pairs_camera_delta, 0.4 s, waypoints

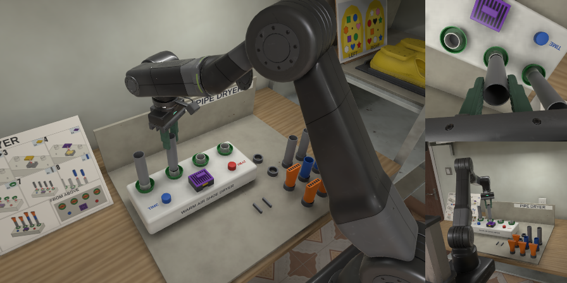R -122 -1 825, 0 77 64, -44 57 -70, 31. Base. Camera 743, 0 -77 -63

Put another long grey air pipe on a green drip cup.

position x=+0 y=+9 z=+6 grip=-6
